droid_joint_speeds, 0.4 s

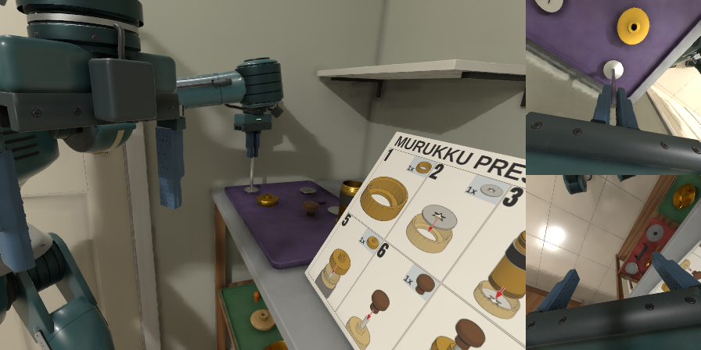R joints 114 12 -92 89 -67 94 -103, 416 15 230, 0 0 -100, 0 100 0, 110. L joints 100 29 83 100 81 90 -146, 133 640 134, 0 0 -100, -29 -96 0, 9. Torso joints 313. Camera 628 -105 330, -50 82 -28, 85 53 3

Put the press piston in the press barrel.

[0.00, 0.00, 0.00, 0.00, 0.00, 0.00, 0.00, 0.00, 0.09, -0.16, -0.16, -0.06, -0.11, 0.14, 0.08, 1.00, 0.000]
